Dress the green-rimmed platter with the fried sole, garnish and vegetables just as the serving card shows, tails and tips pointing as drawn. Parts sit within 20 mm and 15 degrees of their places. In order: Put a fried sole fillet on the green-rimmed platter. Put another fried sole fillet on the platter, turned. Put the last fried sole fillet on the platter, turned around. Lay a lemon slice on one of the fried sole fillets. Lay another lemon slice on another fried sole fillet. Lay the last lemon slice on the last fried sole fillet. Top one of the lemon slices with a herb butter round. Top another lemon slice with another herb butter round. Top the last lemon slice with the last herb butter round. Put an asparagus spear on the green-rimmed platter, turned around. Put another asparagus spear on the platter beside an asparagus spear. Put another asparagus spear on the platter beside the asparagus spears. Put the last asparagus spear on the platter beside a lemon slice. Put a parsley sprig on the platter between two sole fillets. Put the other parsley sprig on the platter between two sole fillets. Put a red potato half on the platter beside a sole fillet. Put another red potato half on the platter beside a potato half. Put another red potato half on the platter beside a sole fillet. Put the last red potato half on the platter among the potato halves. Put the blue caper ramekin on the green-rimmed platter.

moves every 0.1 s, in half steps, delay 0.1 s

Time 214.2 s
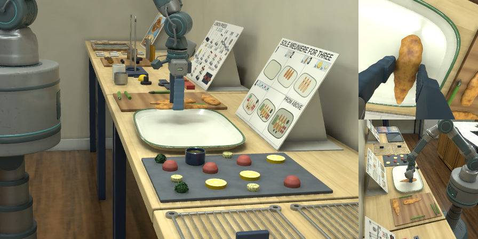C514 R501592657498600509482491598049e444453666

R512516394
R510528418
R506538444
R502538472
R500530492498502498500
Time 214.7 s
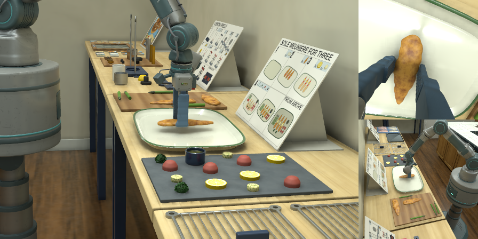C514 R503600641498600508482491598049e448461655

R498514500
R496504502
hold
hold
R500498502500500500515
R498496502
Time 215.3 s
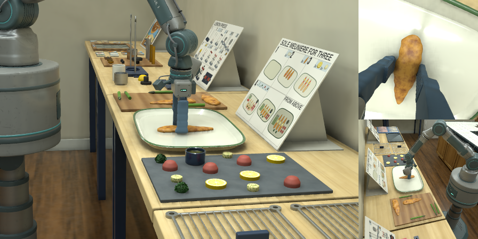C514 R503603641499600507483492598049e449463654

R498496502
hold
hold
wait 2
R498496500
R498484502500498500500
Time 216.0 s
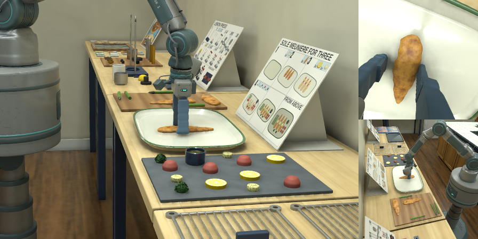C514 R503603641499600508483492598064e449462654

R498464506
R504448528500486500500
R511440562500468500500
R519448593500452500500
R523466614500442500500
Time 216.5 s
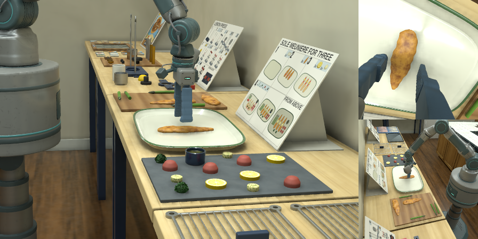C514 R506591653497600507462492592064e445455663

R524484621500436500500
R526492625500436500500
R525496624502436501500
R525498625502434501500
R525498625500434500500
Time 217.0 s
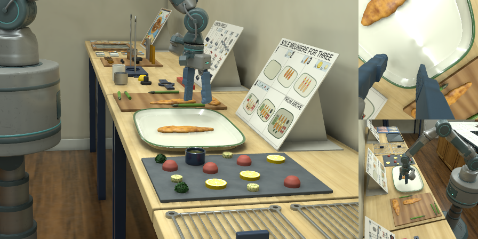C514 R513589686493600504416492553064e449458682

R527498625502436499500
R524500623502436499500
R524502620502438499500
R522506611502444499500
R520512596502450500500
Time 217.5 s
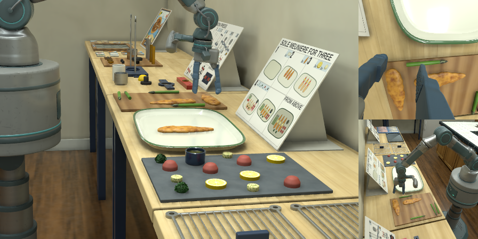C514 R520589716492600500400492502064e453466701

R515520571500462500500
R510528546500476500500
R503524524502488500500
R502510508502496498500
hold
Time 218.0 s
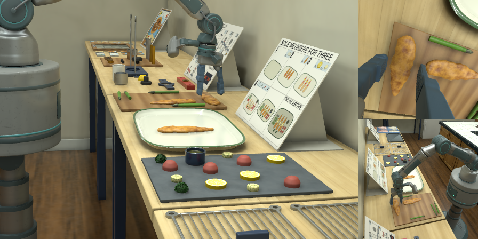C514 R524596730492600498403491476064e455474709

hold
hold
R504502500
R508506501500502500500
R504516500
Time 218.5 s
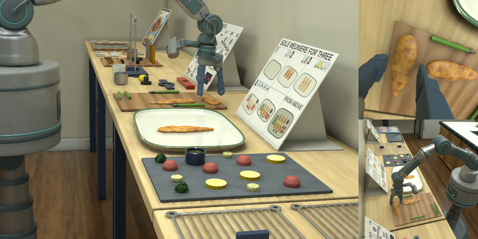C514 R525596731492600498403492476064e456475709

R500522500
R498522500
R498516500
R498510500
hold
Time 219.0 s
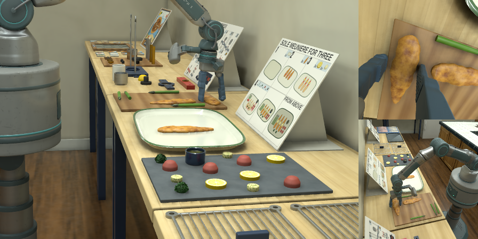C514 R525601731492600498403492477064e457479709

hold
R498500498500500500480
hold
hold
hold
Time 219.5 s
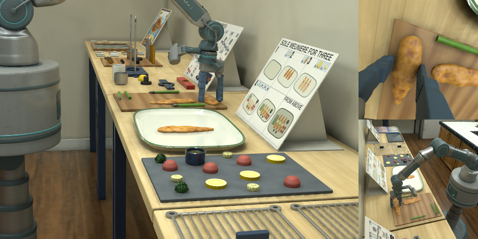C514 R525601731492600498403492477051e457479709

hold
hold
R495480494500502500500
R493460481500508500490
R490452449500522500500
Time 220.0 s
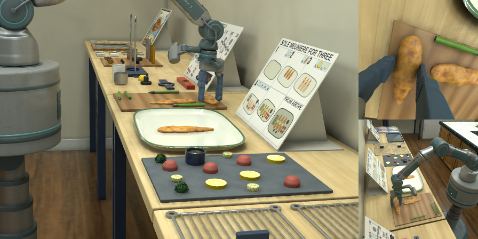C514 R525598729492600498403492479050e456476708

R483460415500536500500
R478472392502546500500
R478484383500552500500
R478492380500554500500
R475496380498552501500
